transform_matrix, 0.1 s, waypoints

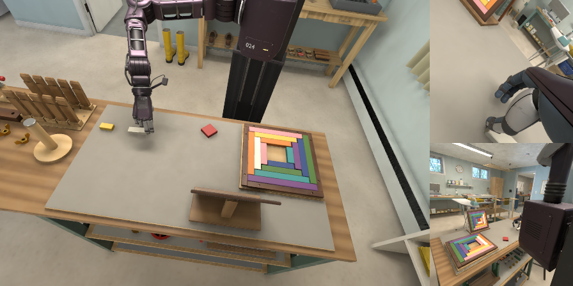R 517 -279 66, 0 0 -100, 90 44 0, 31, tips 13 18 104, 19 61 106, 6 61 106, -9 34 55, -18 33 50. Base. Camera 928 59 665, -58 -13 -81, -33 94 9
matrix: -0.436 0.900 -0.002 0.517 0.900 0.436 0.005 -0.279 0.005 0.000 -1.000 0.066; gripper: 0.031; thumb: 0.013 0.018 0.104; index: 0.019 0.061 0.106; middle: 0.006 0.061 0.106; ring: -0.009 0.034 0.055; little: -0.018 0.033 0.050
base: 0.000 0.000 0.000

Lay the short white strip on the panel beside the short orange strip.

matrix: -0.300 0.954 0.006 0.528 0.954 0.300 -0.001 -0.334 -0.003 0.005 -1.000 0.059; gripper: 0.032; thumb: 0.013 0.017 0.105; index: 0.020 0.062 0.106
